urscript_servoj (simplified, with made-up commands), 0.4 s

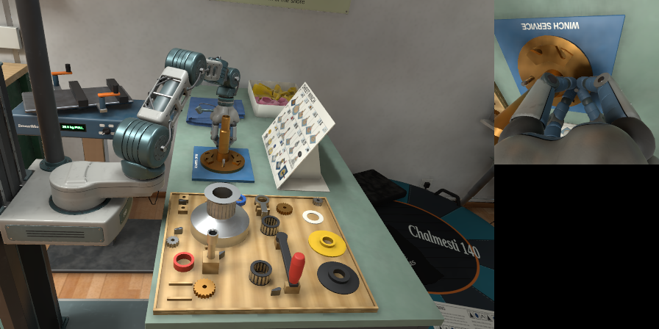R joints -7 -57 48 68 14 73 5, 456 409 894, 0 -17 -99, 70 70 -12, 5, tips 0 -12 157, 12 0 157, 0 13 157, -12 0 157. Torso joints 582. Base. Camera 374 -851 1550, 13 86 -50, 99 -9 10
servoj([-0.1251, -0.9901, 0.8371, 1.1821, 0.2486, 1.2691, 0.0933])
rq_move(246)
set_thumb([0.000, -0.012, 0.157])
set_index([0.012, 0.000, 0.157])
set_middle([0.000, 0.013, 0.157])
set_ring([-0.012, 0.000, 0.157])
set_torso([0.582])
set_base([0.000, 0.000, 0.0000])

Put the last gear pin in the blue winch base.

rq_move(220)
set_thumb([0.000, -0.020, 0.157])
set_index([0.021, 0.000, 0.158])
set_middle([0.000, 0.021, 0.157])
set_ring([-0.021, 0.000, 0.158])
set_base([0.000, 0.000, -0.0001])
